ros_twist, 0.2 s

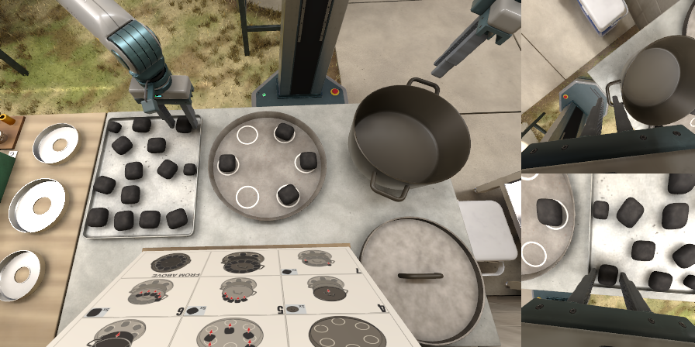R 443 -436 828, 0 0 -100, -7 -100 0, 55. L 407 206 967, 0 -14 -99, 88 -47 7, 22. Camera 824 -205 1426, -34 -2 -94, 2 100 -3

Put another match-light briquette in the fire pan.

right_twist: {linear: {x: -0.001, y: 0.001, z: -0.001}, angular: {x: 0.00, y: 0.01, z: 0.00}}
right_gripper: {position: 0.033}
left_twist: {linear: {x: 0.000, y: 0.000, z: 0.000}, angular: {x: 0.00, y: 0.00, z: 0.00}}
left_gripper: {position: 0.022}
